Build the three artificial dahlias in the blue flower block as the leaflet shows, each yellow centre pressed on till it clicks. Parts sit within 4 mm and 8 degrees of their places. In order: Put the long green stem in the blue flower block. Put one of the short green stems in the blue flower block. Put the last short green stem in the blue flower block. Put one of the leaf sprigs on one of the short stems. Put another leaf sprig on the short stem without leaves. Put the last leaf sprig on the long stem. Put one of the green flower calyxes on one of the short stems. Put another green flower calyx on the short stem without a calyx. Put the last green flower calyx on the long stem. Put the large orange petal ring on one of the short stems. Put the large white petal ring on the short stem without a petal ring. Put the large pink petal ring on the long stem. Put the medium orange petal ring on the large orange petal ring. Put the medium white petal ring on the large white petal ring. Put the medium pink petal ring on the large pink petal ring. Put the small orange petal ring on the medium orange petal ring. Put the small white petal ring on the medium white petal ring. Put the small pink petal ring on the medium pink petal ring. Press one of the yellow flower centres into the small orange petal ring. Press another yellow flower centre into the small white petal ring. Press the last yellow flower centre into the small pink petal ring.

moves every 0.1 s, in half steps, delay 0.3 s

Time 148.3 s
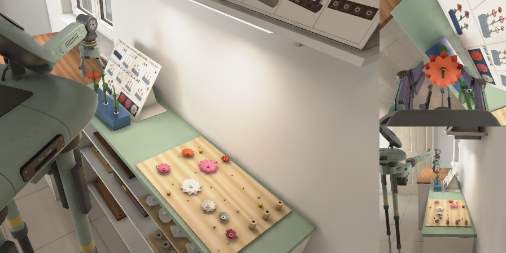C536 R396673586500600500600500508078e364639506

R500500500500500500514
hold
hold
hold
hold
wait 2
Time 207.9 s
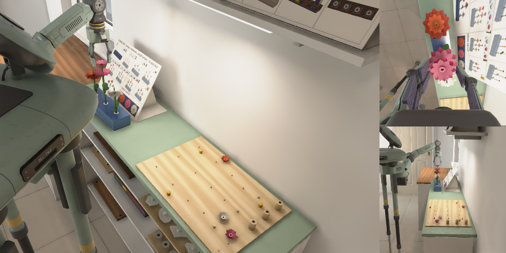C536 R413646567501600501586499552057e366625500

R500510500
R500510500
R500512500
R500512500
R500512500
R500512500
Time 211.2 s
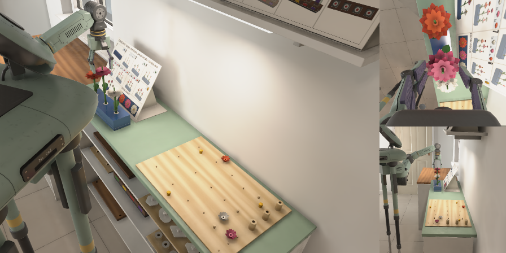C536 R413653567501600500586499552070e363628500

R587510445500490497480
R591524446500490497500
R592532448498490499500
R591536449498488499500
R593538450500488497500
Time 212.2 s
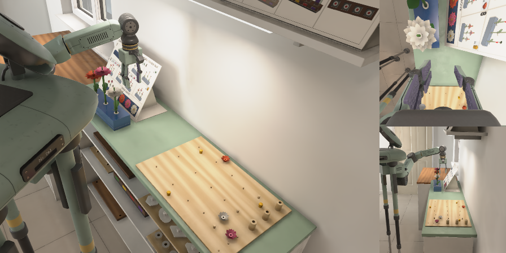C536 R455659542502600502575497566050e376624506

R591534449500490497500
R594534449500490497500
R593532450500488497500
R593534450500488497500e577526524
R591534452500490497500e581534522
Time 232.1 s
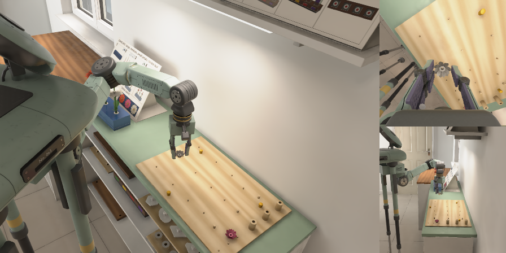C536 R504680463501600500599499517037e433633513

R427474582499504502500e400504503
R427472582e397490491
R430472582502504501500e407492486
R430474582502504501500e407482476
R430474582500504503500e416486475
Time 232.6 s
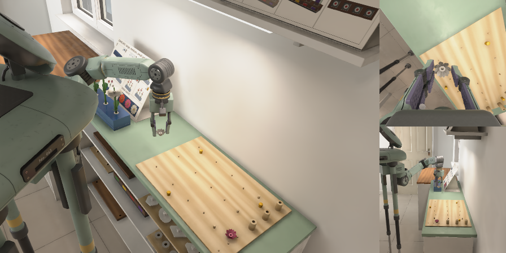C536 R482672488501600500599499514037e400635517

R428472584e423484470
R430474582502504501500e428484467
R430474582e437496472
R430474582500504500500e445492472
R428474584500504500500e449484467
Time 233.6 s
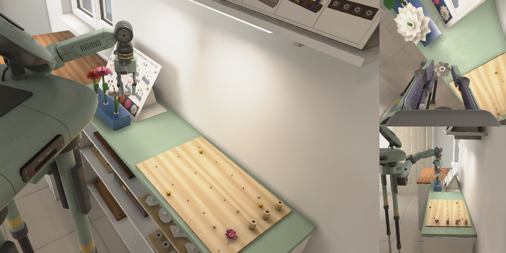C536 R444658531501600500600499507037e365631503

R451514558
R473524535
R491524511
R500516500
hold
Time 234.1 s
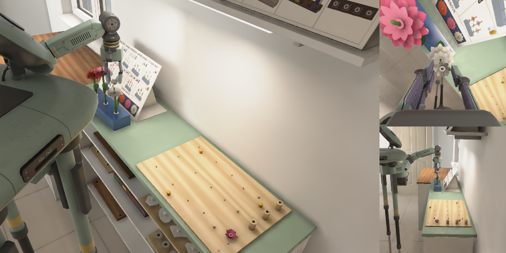C536 R429658548500600500600500505037e361631500

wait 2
R502502501
R502506501
R500508500
R500510500
R500510500
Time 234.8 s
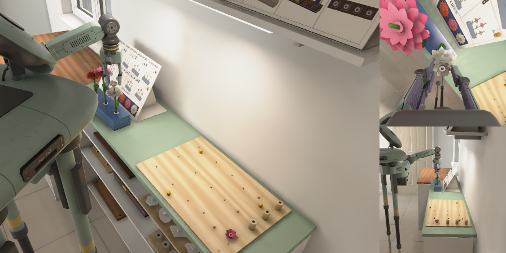C536 R429661548500600500600500505037e360632500

R500508500
R500508500
R500510500
R500510500
R500508500
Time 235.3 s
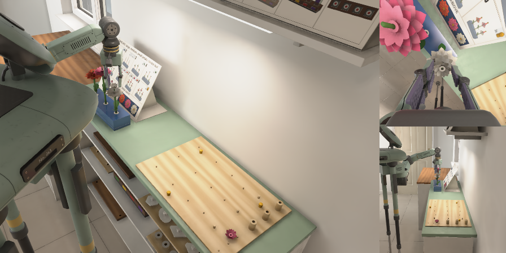C536 R429663548500600500600500505037e359634500

R500508500
R500510500
R500508500
hold
R500500500
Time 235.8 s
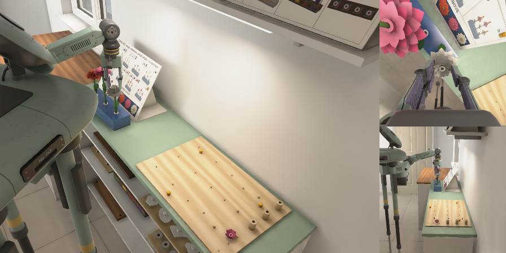C536 R429666548500600500600500505037e359635500

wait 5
R500500500500500500515
R500500500500500500513
hold
hold
hold
hold
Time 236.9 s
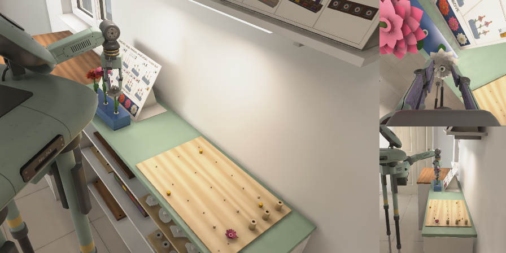C536 R429666548500600500600500505041e359635500

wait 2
R501482498
R507466492
R525462468500502500500
R544470443500506500500
R559488425500508500500
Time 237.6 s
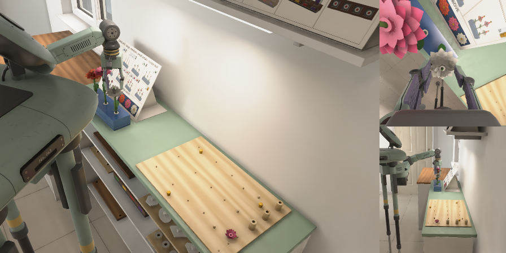C536 R429664548500600500600500505050e360633500

R566504417500508500500
R567516415500506500500
R569520414498508499500
R571522414498508499500
R570524415498508499500e538484514
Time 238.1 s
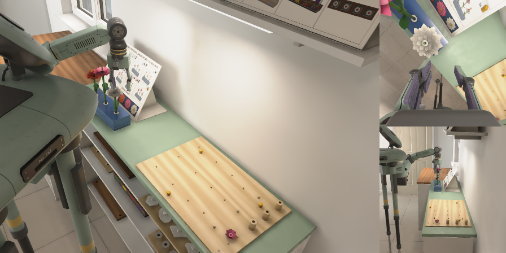C536 R441659533500600501600500500050e363630501

R571526414498508499500e545482515
R570526415498506499500e552482516
R569524417498506499500e565502529
R570524415498508499500e577514537
R573524415498508499500e583510532
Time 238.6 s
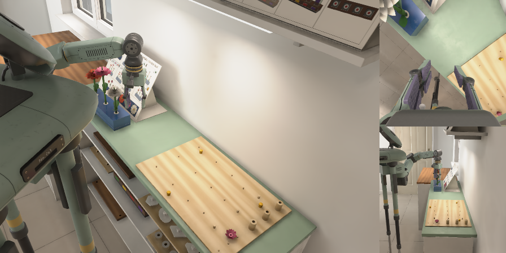C536 R462666508500600501600500493050e375625505

R570522418498508499500e592516531
R569522417498508499500e595512524
R569524417498508499500e597502512
R569522414498506499500e609514512
R569520414498506499500e611516506
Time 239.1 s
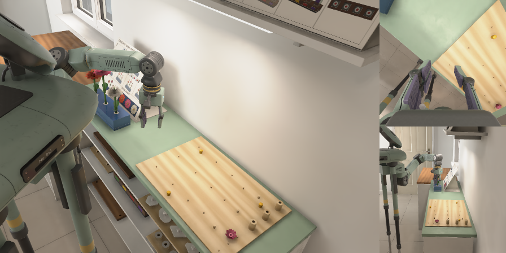C536 R481672485500600501599500486050e399627513

R569522417498508499500e607508492
R567522415498508499500e610520489
R567524415500508497500e613524481
R569526414500508497500
R570524415498506499500
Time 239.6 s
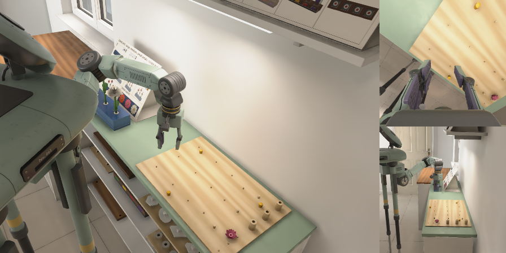C536 R497678464499600500598501480050e423629513

R569522417500506500500
R567524418500508497500
R567524418500508497500
R567522418498508499500
R570522415498508499500
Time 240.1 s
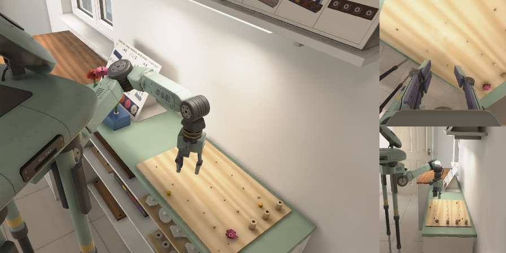C536 R517685439499600501596501473050e457631501

R572524416500508497500
R570526418500508497500
R569526420500508497500
R568530421500506497500
R557536433
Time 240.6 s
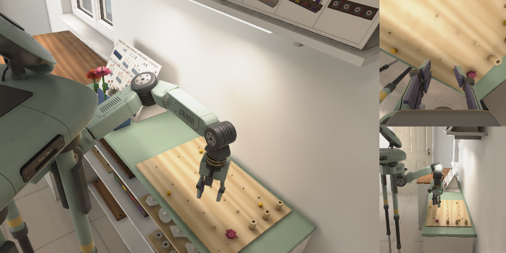C536 R536691416499600500594501465050e479635482

R547542448498502499500
R529538472
R511530491
R503514503
R500504503
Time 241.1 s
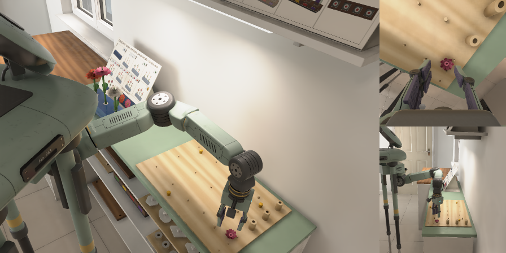C536 R550701398499600500592501462050e491642464

hold
hold
R502508501
R499518502
R499522502
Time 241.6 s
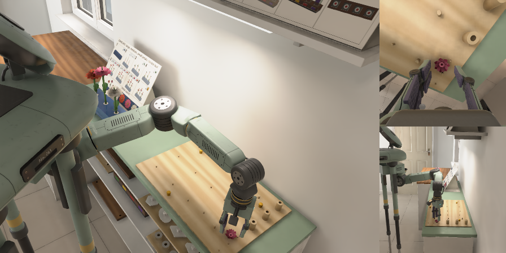C536 R551704397500600500592500462050e491643465

R500520500
R500514500
R500508500
hold
hold
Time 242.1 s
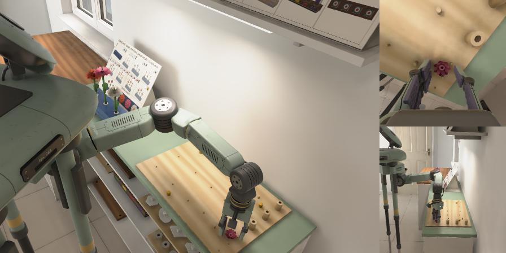C536 R551708398500600500592500462050e491645465

R500500500500500500484
hold
hold
hold
hold
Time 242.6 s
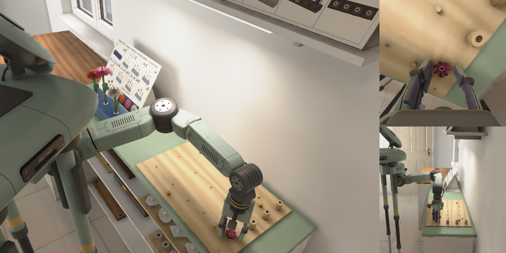C536 R551709398500600500592500462047e491645465

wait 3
R500480500
R497460503
R483442523
R466438542500498500500
R448446564500496500500
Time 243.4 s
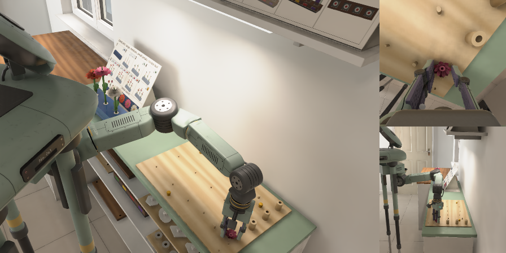C536 R551706398500600500592500462037e491643465

R438458576500494500500
R431464583499494502500
R431468586500494503500
R433472585500492503500
R430472585500492503500
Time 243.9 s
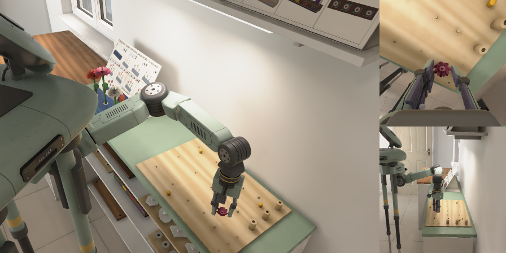C536 R539692413502600500594498465037e477635484

R430472585500494503500
R430472588502494501500
R431472586502494501500
R433472585500492503500
R430472585500492503500
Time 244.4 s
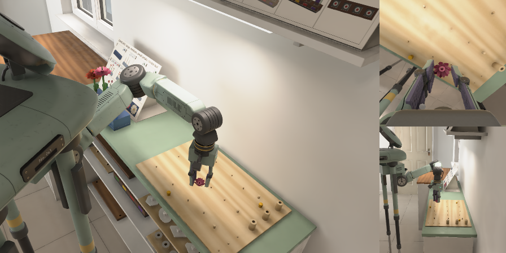C536 R520684436501600500596499471037e454631502

R431472586500494503500
R431472586500494503500
R431472586500494503500
R430472588500492503500
R431472583502492501500
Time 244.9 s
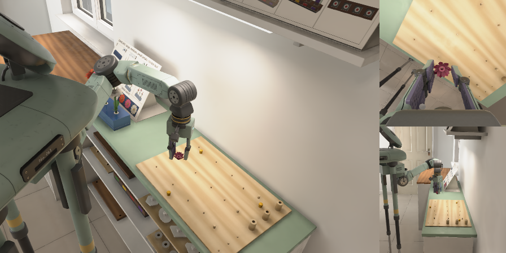C536 R503677456501600500597499476037e433631512

R431472586502494501500e404510505
R430472588500494503500e396488490
R430472588499492502500e398488484
R430470585500492500500e409498483
R431472583502494501500e414488474
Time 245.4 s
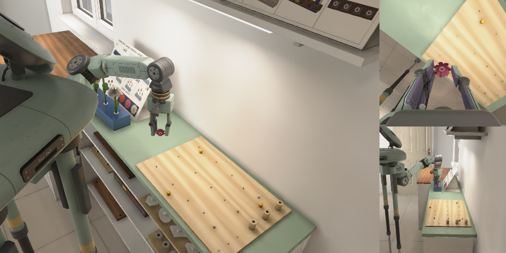C536 R483669482501600500598499483037e400633516

R430470588502494501500e418486469
R430470585502494501500e429482466
R433472585502494501500e436480464
R431472586502492501500e447490470
R430472585500492500500e455488469
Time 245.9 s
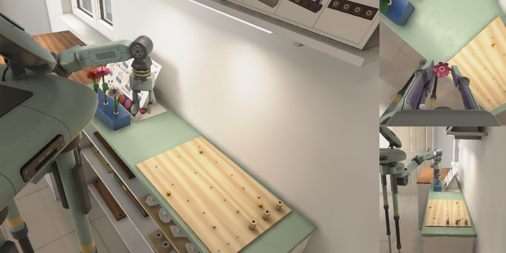C536 R464661505501600500599499489037e377631509

R429472586500494500500e461478466
R430472585502494501500e473484477
R431472586502494501500e482496487
R430472588502492501500
R431474586502492501500
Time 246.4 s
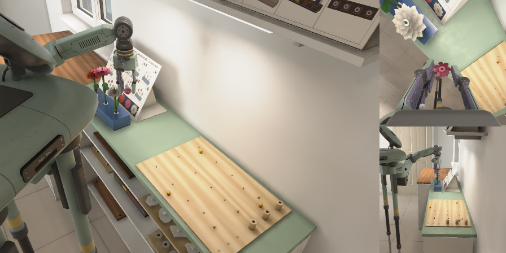C536 R445653528501600499600499495037e365627501

R433472585502494501500e504490495
R433474585502494501500e509478492
R433476585502492501500e514472493
R438484579e518480500
R448496566503498503500e517490504
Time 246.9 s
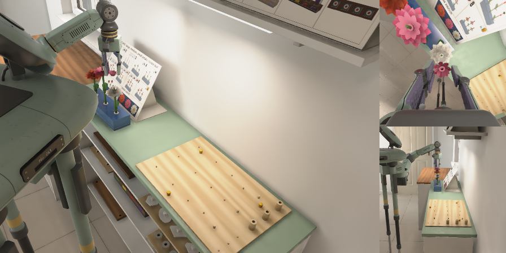C536 R428646548501600499600499501037e364627500

R469512542
R490520518
R502516504
hold
hold
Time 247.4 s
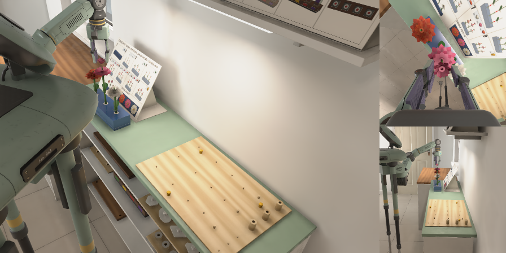C536 R413644567501600499600500504037e367624500

hold
R500502500500498494500
R499502502497498482500
R497504500496500480500
R497508500498500490500
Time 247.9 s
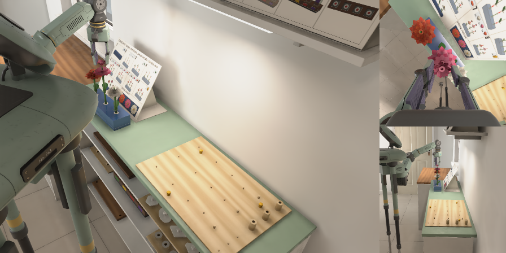C536 R413645567500600500600500505037e366624500

R501510498
R501512498
R500512500
R500510500
R500510500
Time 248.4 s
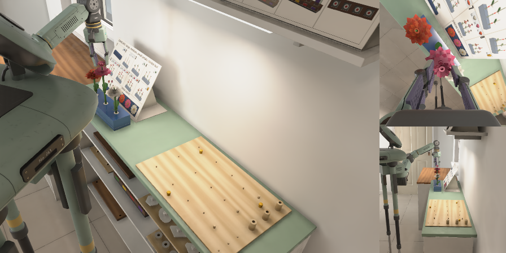C536 R413647567510599498599490505037e363627500

R500510500
R500510500
R500512500
hold
R499504502
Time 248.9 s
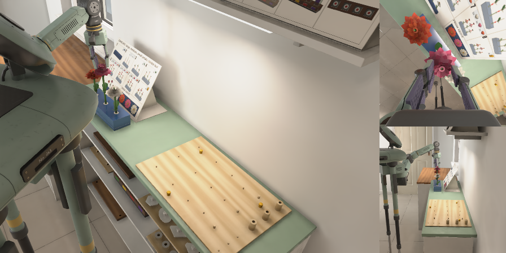C536 R413650567510599498599490505037e362629500

hold
hold
hold
R500500500500500500513
hold
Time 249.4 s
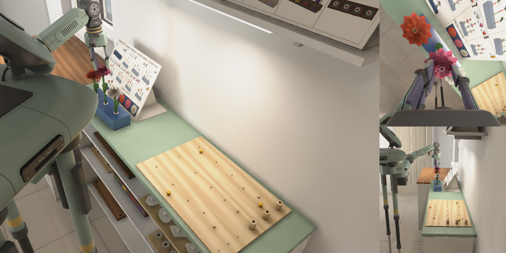C536 R413651567510599498599490505037e362630500

hold
hold
hold
hold
hold
hold
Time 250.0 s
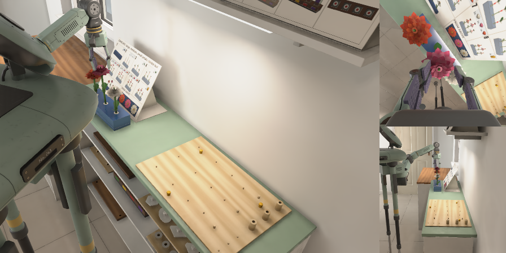C536 R413651567510599498599490505050e362630500

R501482498
R508464494
R533458480
R557466467500502503500
R579486454
R588508446500502503478
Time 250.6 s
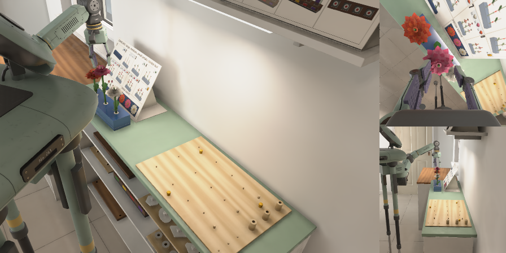C536 R414646566510599498599490506050e363628500

R591526446
R591538449500502500500e516502511
R591544449499504502500e521502513
R588544449
R588546449500502500500
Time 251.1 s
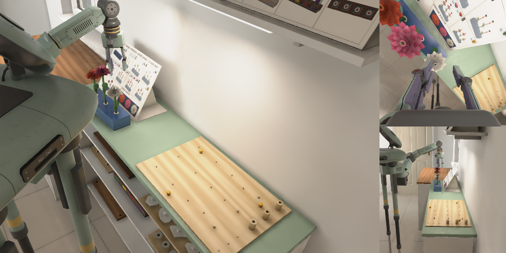C536 R436647553508600499600492504040e368625501

R586546452500502500500
R587546451499502502500
R590546451499502502500
R590546451502502501500
R586544452502502501500
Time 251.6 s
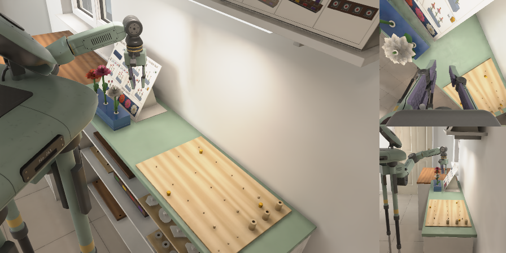C536 R462660539505600499600495501028e378626507

R584544451500502500500e563516525
R588546449500504500500e572532530
R587546451e574528524
R586546452502502501500
R584548451502502501500
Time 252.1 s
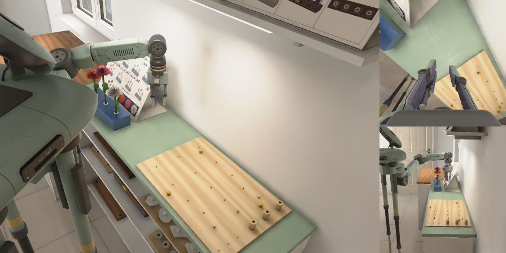C536 R483671526504600499600496499028e392628512

R584548451500502500500
R584548451500502500500
R587548451502502501500
R584548451502502501500
R583550452500502500500
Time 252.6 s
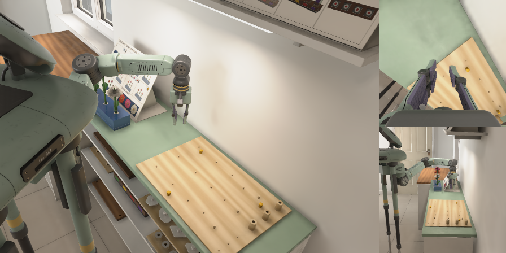C536 R506685513502600499600498497028e413633516

R568554461500502500500
R549554471
R527544484
R510530495
R502514501
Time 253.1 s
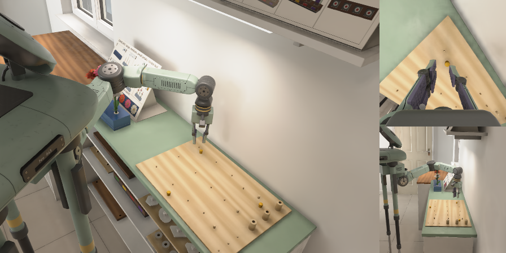C536 R527699501499600500600501495028e436639514

hold
hold
hold
R498508499
R498516499
R498520499
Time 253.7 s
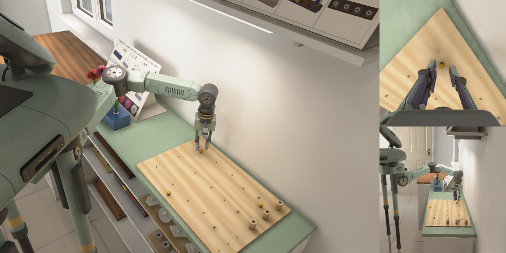C536 R529704500500600500600500495028e440642514

R500518500
R500512500
R500508500
hold
hold
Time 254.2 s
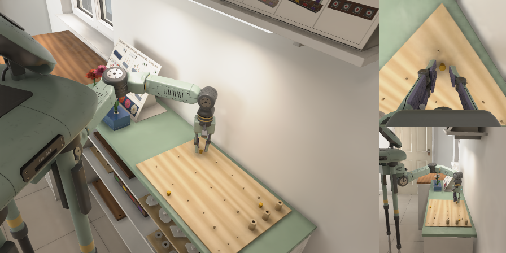C536 R529708500500600500600500495028e440644514

R500500500500500500480
hold
hold
hold
hold
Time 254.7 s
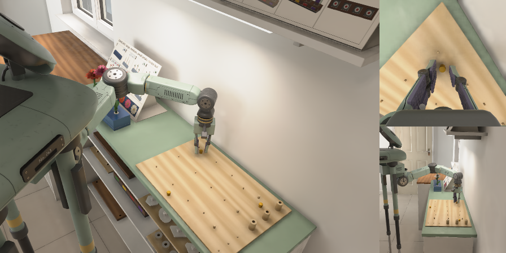C536 R529709500500600500600500495024e440644514

hold
hold
hold
R500480500
R497458503
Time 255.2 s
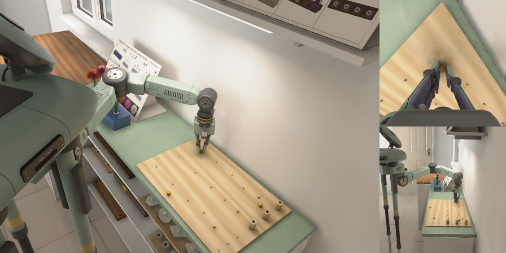C536 R529709500500600500600500495012e440644514

R481436513
R461426527500502500500
R442428543
R429436552
R422444554500502503500
